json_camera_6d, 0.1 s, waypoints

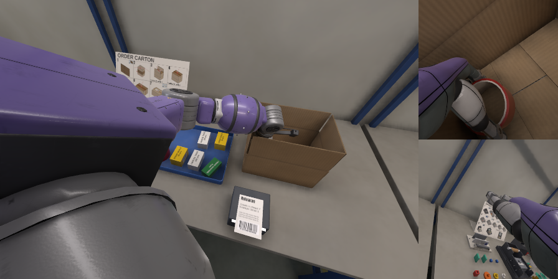R 580 241 146, 33 30 90, 57 -82 6, 30, tips 55 104 74, 26 144 97, 4 153 102, -18 147 95. L 224 49 708, -7 84 54, -25 51 -82, 94, tips 15 7 124, 21 -100 126, 4 -104 125, -13 -101 122. Base. Head 51 48. Camera 601, 0 -67 -75
{"right": {"position": [0.580, 0.241, 0.146], "rotation": [-0.753, -0.490, 0.438, 0.569, -0.820, 0.062], "gripper": 0.030, "thumb": [0.055, 0.104, 0.074], "index": [0.026, 0.144, 0.097], "middle": [0.004, 0.153, 0.102], "ring": [-0.018, 0.147, 0.095]}, "left": {"position": [0.224, 0.049, 0.708], "rotation": [0.966, 0.190, -0.177, -0.251, 0.507, -0.825], "gripper": 0.094, "thumb": [0.015, 0.007, 0.124], "index": [0.021, -0.100, 0.126], "middle": [0.004, -0.104, 0.125], "ring": [-0.013, -0.101, 0.122]}, "base": [0.000, 0.000, 0.000], "head": [0.886, 0.841]}

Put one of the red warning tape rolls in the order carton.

{"right": {"position": [0.581, 0.240, 0.146], "rotation": [-0.752, -0.491, 0.439, 0.571, -0.818, 0.062], "gripper": 0.029, "thumb": [0.055, 0.104, 0.074], "index": [0.026, 0.144, 0.097], "middle": [0.004, 0.153, 0.103], "ring": [-0.018, 0.147, 0.095]}, "left": {"position": [0.224, 0.048, 0.707], "rotation": [0.966, 0.190, -0.177, -0.251, 0.507, -0.825], "gripper": 0.096, "thumb": [0.015, 0.008, 0.124], "index": [0.021, -0.105, 0.124], "middle": [0.004, -0.104, 0.125], "ring": [-0.013, -0.102, 0.122]}, "base": [0.000, 0.000, 0.000], "head": [0.873, 0.836]}
